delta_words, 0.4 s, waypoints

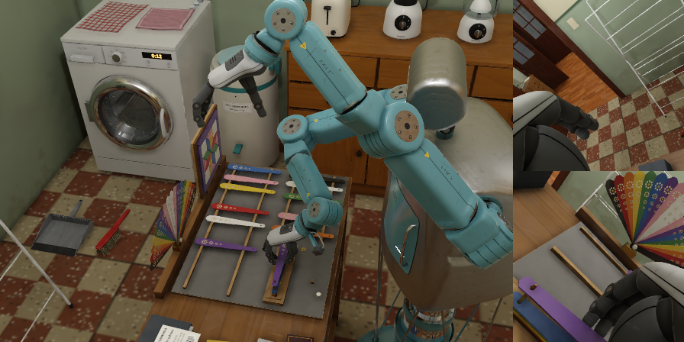R 20 1150 1019, -3 100 4, -97 -4 24, 18, tips 14 30 125, 24 63 126, 7 64 125. L -72 589 891, 0 100 0, 99 0 12, 96, tips 15 12 123, 21 -106 124, 4 -106 125. Base. Camera 1225, -3 63 77, 100 4 0

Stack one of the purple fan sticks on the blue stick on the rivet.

R left 1 down 22 tipnear 1 tipleft 1 close 14t501505499i499497499m500498499 L right 0 tipaway 0 B500500500
